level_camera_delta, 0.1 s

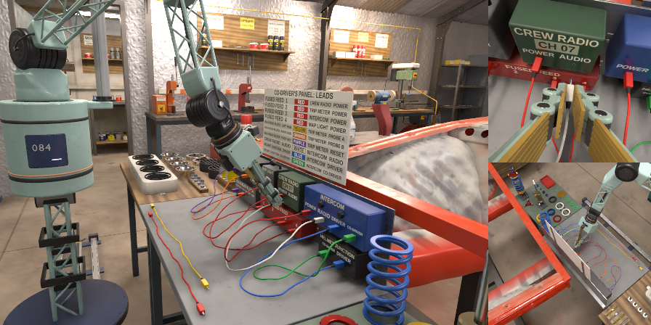R 91 334 981, 54 79 28, 45 1 -89, 11. Camera 483, 0 23 97, 100 -1 0

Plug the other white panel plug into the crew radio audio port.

R513502507500504499489
